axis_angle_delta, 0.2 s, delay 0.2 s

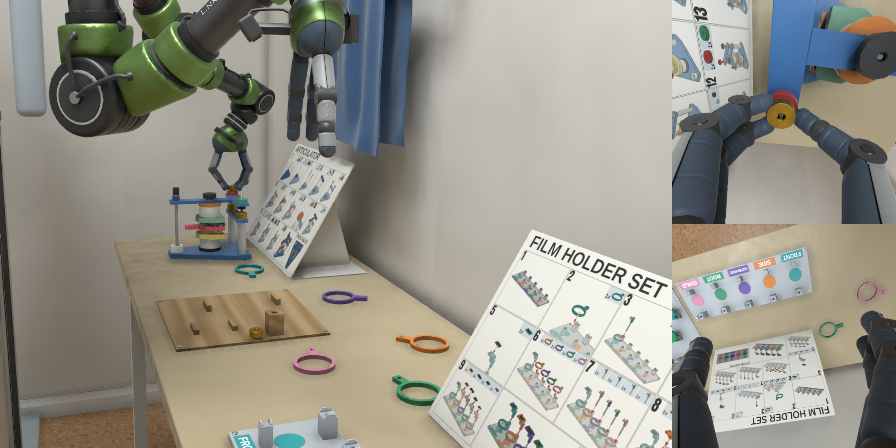R 301 -469 402, 0 1 -100, 14 99 0, 126, tips 0 -75 146, 12 74 147, -12 74 147. L 442 598 166, 2 -1 -100, -100 -1 -2, 16, tips 0 17 144, 12 -18 147, -12 -15 146. Base. Camera 36 -1241 481, 35 91 -22, 94 -35 3

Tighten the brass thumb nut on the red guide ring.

right position: 0.0 0.0 0.0; thumb: 0.0 0.0 0.0; index: 0.0 0.0 0.0; middle: 0.0 0.0 0.0
left position: 0.0 -0.1 -0.1; rotation: 0.48 0.39 -0.79 0.5; gripper: 2.7; thumb: 0.0 0.6 0.0; index: 0.0 -0.6 0.0; middle: 0.0 -0.8 0.0
base: 0.0 0.0 0.0
